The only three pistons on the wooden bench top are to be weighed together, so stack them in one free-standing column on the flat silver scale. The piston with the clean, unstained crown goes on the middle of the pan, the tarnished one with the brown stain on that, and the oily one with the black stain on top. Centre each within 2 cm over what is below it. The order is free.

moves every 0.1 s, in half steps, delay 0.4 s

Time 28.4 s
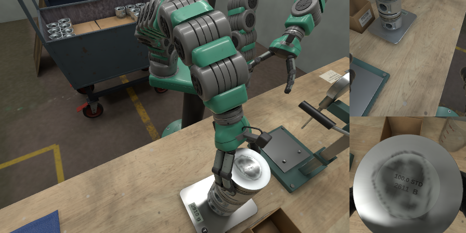C551 R542608288535584459425499434098t500442646i512557647m488557646e497559376 L579603367453564440421500562126t500575645i512426647m488426647e615538470

hold
hold
hold
hold
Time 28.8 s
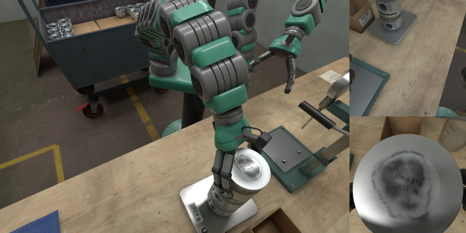C551 R542608288535584459425499434117t500432646i512567647m488567646e497559376 L579602367453564440421500562126t500575645i512426647m488426647e615538470

R495490507t500495500i500505500m500505500
R484472518t500493500i500507500m500507500
R470458534
R460454548i500503500
R451454557
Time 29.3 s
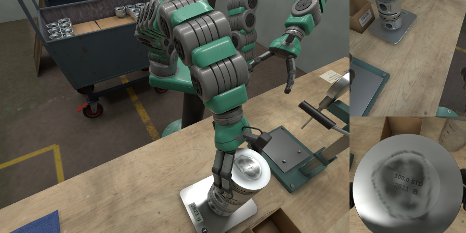C551 R542608288535584459425499433118t500432646i512567647m488567646e497559376 L579602367453564440421500562126t500575645i512426647m488426647e615538470

R450462561
R450470563
R452476561
R453482557
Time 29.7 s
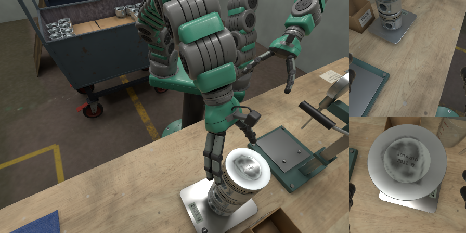C551 R534598298536583458425499434126t500425645i512574646m488574646e497547389 L579603367453565440421500562126t500575645i512426647m488426647e615538470

R460488548
R470490536
R481496521
hold
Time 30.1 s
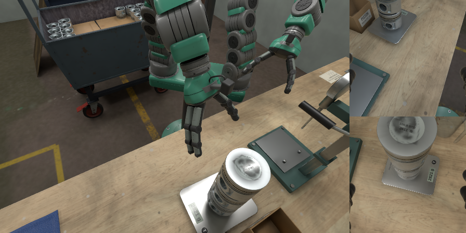C551 R524593310536583458425499434126t500425645i512574646m488574646e498537403 L579602367453564440421500562126t500575645i512426647m488426647e615538470

hold
hold
hold
R500500500
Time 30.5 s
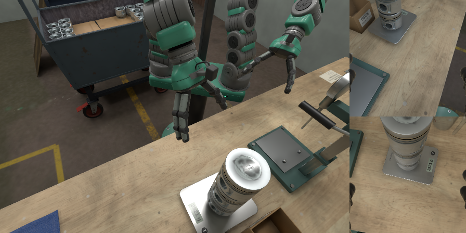C551 R519592315536584458425499434126t500425646i512574646m488574646e498534407 L579602367453564440421500562126t500575645i512426647m488426647e615538470

hold
hold
hold
hold
